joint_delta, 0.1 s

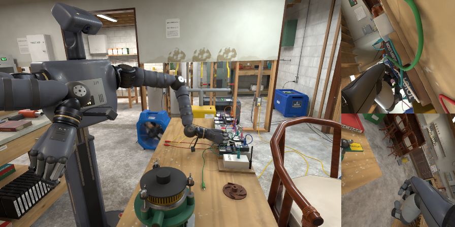R joints 106 53 -108 135 69 -114 111, 394 -292 252, -22 -25 -94, 75 -66 0, 7, tips 18 31 107, 18 64 108, 7 43 74, -10 40 66, -21 39 60. L joints 66 67 -120 96 -30 -71 61, 523 536 70, 38 89 -24, -92 38 -5, 0, tips 15 -37 105, 18 -56 108, 7 -45 63, -10 -43 56, -22 -42 51. Torso joints 737. Base. Camera 849 -431 532, -57 76 -30, 81 59 -3

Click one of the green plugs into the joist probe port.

R500495502496503498501500t500499500i500500500m500500500r500500500l501500499 L498499497497503507498500t507474482i506525480m500501501r500500500l501501500 B500500500
